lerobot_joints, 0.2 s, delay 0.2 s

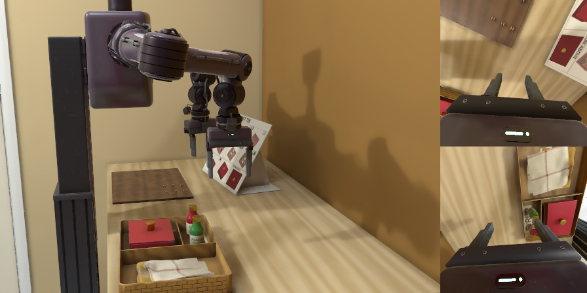R joints 54 83 -65 133 -85 -10 53, 309 -310 235, -1 0 -100, -100 8 1, 90. L joints 90 54 -114 129 -70 -15 91, 324 190 186, 1 -1 -100, 95 32 1, 50. Torso joints 853. Base. Camera 5 -1583 573, 21 96 -20, 98 -22 -1
{"right_j1.pos": 54.0, "right_j2.pos": 83.4, "right_j3.pos": -65.2, "right_j4.pos": 133.3, "right_j5.pos": -84.6, "right_j6.pos": -10.2, "right_j7.pos": 53.2, "right_grip.pos": 82, "left_j1.pos": 90.1, "left_j2.pos": 53.8, "left_j3.pos": -114.4, "left_j4.pos": 129.0, "left_j5.pos": -70.1, "left_j6.pos": -15.5, "left_j7.pos": 90.9, "left_grip.pos": 46, "t1.pos": 852.6, "forward.pos": 0.0, "left.pos": 0.0, "turn_left.pos": 0.0}

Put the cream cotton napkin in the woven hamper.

{"right_j1.pos": 88.5, "right_j2.pos": 74.1, "right_j3.pos": -96.7, "right_j4.pos": 128.8, "right_j5.pos": -83.7, "right_j6.pos": -5.7, "right_j7.pos": 56.8, "right_grip.pos": 82, "left_j1.pos": 90.4, "left_j2.pos": 53.9, "left_j3.pos": -114.2, "left_j4.pos": 129.3, "left_j5.pos": -70.4, "left_j6.pos": -15.2, "left_j7.pos": 91.2, "left_grip.pos": 46, "t1.pos": 850.2, "forward.pos": -0.1, "left.pos": 0.0, "turn_left.pos": 0.0}
